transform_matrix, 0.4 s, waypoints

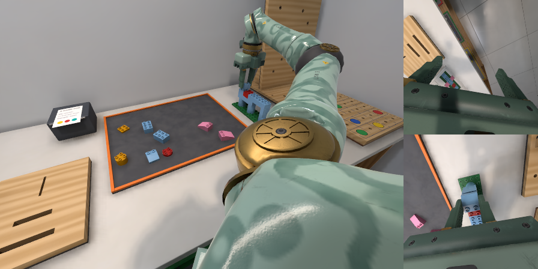R 231 -779 107, 1 -1 -100, -74 -68 0, 31. L 511 110 236, 1 0 -100, 0 100 0, 110. Base. Head -73 39. Camera 207 -82 389, 23 -74 -64, -96 -29 0
right matrix: 0.676 -0.737 0.012 0.231 -0.737 -0.676 -0.013 -0.779 0.017 0.000 -1.000 0.107; gripper: 0.031
left matrix: -1.000 -0.002 0.006 0.511 -0.002 1.000 -0.004 0.110 -0.006 -0.004 -1.000 0.236; gripper: 0.110
base: 0.000 0.000 0.000
head: -1.273 0.688

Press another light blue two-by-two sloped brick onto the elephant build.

right matrix: 0.675 -0.738 0.014 0.231 -0.738 -0.675 -0.012 -0.779 0.019 -0.002 -1.000 0.103; gripper: 0.021
